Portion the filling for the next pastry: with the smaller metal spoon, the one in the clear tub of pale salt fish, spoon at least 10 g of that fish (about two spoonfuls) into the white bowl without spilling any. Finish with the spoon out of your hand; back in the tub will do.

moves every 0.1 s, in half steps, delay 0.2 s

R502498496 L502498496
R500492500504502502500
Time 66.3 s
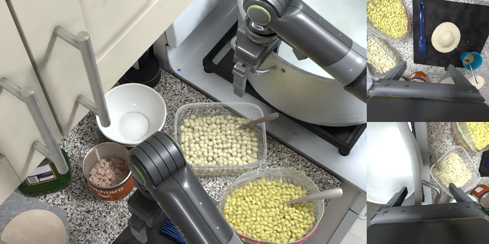C561 R533755417500600500440500420110e593726382 L488758345500600500440500420110e531730291

R495484507511502507500
R490472513518504514500
R488460517524506517500
R488452520526506520500
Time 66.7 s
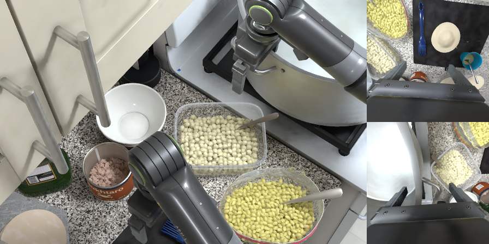C561 R532753418496600505439502421110e593726382 L488758345500600500440500420110e531730291

R489448519529506521500
R491442515529504521500
R495438509529502521460
R503436495526498520460
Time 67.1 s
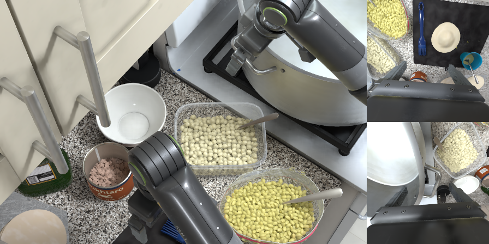C561 R529742423482595526434508425110e595728380 L488758345500600500440500420110e531730291

R511434471522492518460
R509448450518484519500
R507470434512478521500
R504494421507478515460
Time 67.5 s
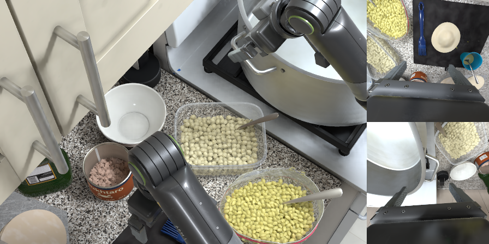C561 R530728420466584542436512424106e596732377 L488758345500600500440500420110e531730291

R503518414502480506460
R508536423499488493462
R516550442498496478500
R520560464498502468500
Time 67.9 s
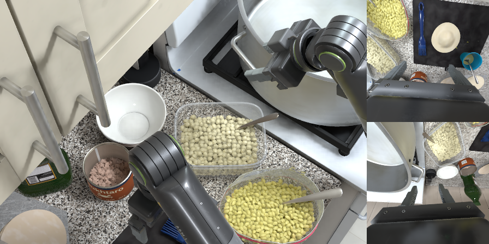C561 R531729403453579539447510416049e598741363 L488758345500600500440500420110e531730291

R524564481500504464500
R526566495503504465500
R528570503505502468500
R528570506507502469500
